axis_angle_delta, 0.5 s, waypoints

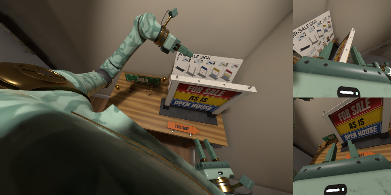R 292 -107 264, 74 65 -18, 61 -76 -23, 36. L 536 150 452, 48 -76 -43, -73 -62 28, 58. Base. Head 38 58. Camera 102 42 717, 42 33 -85, 62 -79 0

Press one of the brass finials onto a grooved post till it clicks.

right position: -0.1 0.0 0.0
left position: -0.1 16.4 -16.0; rotation: -0.07 0.14 0.99 24.6
base: 0.0 0.0 0.0
